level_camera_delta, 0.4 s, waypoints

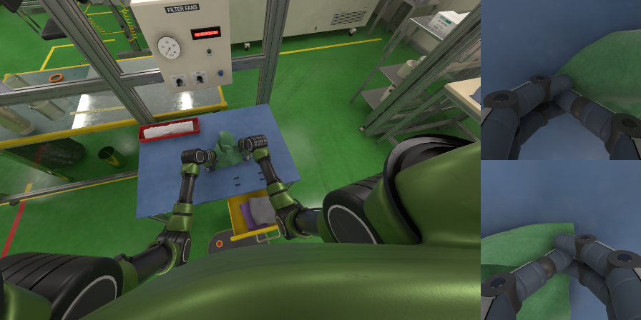R 26 833 460, -1 100 0, 63 0 -78, 0, tips 0 2 142, 12 2 145, -12 4 145. L -157 839 392, 0 100 0, 64 0 77, 0, tips 0 2 142, 12 1 144, -12 1 144. Base. Camera 1654, 0 88 47, 100 0 0

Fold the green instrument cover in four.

R506500502500499499500t500515490i500486493m500486493 L500504499500500500501t500481488i500516491m500516491 B500500500
